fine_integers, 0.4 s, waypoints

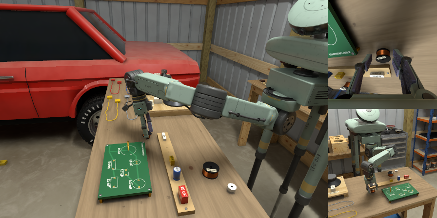R 722 -162 34, -18 21 -96, -23 -96 -17, 54. Base. Camera 789 582 512, -17 -88 -44, -98 17 3
72223,-16155,3428,-29147,3160,2986,5380,0,0,0

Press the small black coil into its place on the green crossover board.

71857,-16178,3343,-30128,248,-965,5381,-12,0,0
